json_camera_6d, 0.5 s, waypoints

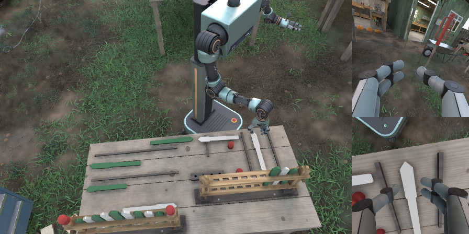R 487 89 1407, 12 58 81, 99 -4 -11, 38, tips 0 -28 145, 12 26 146, -12 26 146. L 947 -684 1816, 91 40 -13, -38 62 -68, 24, tips 0 21 146, 12 -20 147, -12 -20 146. Base. Camera 1323, -8 -56 -82
{"right": {"position": [0.487, 0.089, 1.407], "rotation": [0.031, -0.815, 0.578, 0.993, -0.043, -0.113], "gripper": 0.038, "thumb": [0.000, -0.028, 0.145], "index": [0.012, 0.026, 0.146], "middle": [-0.012, 0.026, 0.146]}, "left": {"position": [0.947, -0.684, 1.816], "rotation": [0.195, -0.668, -0.718, -0.377, 0.625, -0.684], "gripper": 0.024, "thumb": [0.000, 0.021, 0.146], "index": [0.012, -0.020, 0.147], "middle": [-0.012, -0.020, 0.146]}, "base": [0.000, 0.000, 0.000]}

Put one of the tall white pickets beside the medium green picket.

{"right": {"position": [0.482, 0.089, 1.423], "rotation": [-0.069, -0.833, 0.549, 0.995, -0.101, -0.028], "gripper": 0.037, "thumb": [0.000, -0.028, 0.145], "index": [0.012, 0.026, 0.146], "middle": [-0.012, 0.027, 0.146]}, "left": {"position": [0.948, -0.684, 1.815], "rotation": [0.195, -0.668, -0.718, -0.377, 0.625, -0.684], "gripper": 0.025, "thumb": [0.000, 0.021, 0.146], "index": [0.012, -0.020, 0.147], "middle": [-0.012, -0.020, 0.146]}, "base": [0.000, 0.000, 0.000]}
